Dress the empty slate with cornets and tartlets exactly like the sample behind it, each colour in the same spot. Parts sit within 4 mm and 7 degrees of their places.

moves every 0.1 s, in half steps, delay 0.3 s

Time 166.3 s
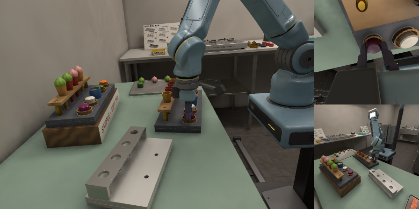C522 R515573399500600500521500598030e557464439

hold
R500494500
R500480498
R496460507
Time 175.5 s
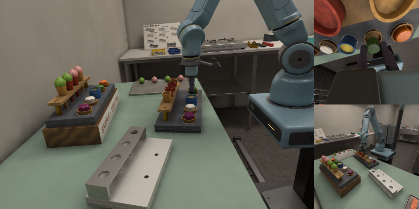C522 R526568447500600500521500598030e574454464

R500520500
R500514500
R500508500
hold
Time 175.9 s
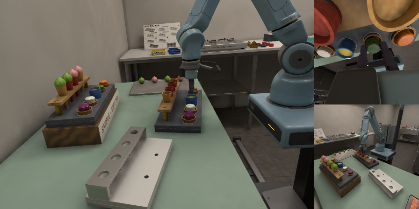C522 R525572447500600500521500598030e571455464

hold
hold
R500498500500500500511
hold
R500500500
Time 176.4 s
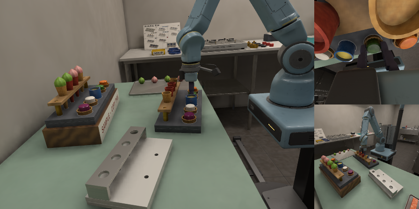C522 R525573447500600500521500598030e570456464

hold
R500494500
R500482500
R499470513
